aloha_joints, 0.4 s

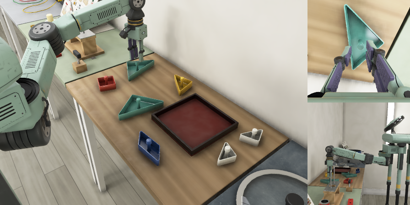R joints -52 101 83 70 82 100 161, 816 168 79, 0 0 -100, 1 100 0, 32. Torso joints 561. Base. Camera 79 -567 635, 59 52 -62, 65 -76 -1
[-0.904, 1.767, 1.445, 1.223, 1.423, 1.752, 2.801, 0.27, 0.561, 0.000, 0.000, 0.000]

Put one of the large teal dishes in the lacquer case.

[-0.922, 1.739, 1.461, 1.255, 1.439, 1.724, 2.794, 0.23, 0.561, 0.000, 0.000, 0.000]
